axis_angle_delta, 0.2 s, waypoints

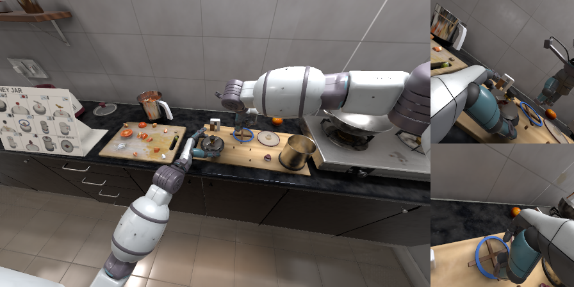R 786 -38 66, -1 0 -100, 71 -70 -1, 16, tips 24 33 133, 25 84 135, 9 54 93. L 663 110 41, 55 -77 -31, -83 -54 -13, 118, tips 24 -3 155, 38 -152 142, 7 -131 154. Base. Head 10 47. Camera 213 13 546, 67 12 -73, 17 -99 0

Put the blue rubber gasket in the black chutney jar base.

right position: 0.0 0.1 -0.2; rotation: -0.05 -0.99 0.14 0.3; gripper: 1.6; thumb: 0.0 0.0 0.0; index: 0.0 0.0 0.0; middle: 0.0 0.1 0.0
left position: 0.0 0.0 0.0; rotation: -0.59 0.79 0.18 0.2; gripper: 10.3; thumb: -0.3 -2.5 0.0; index: 0.0 0.0 0.0; middle: 0.0 2.4 0.1
base: 0.0 0.0 0.0
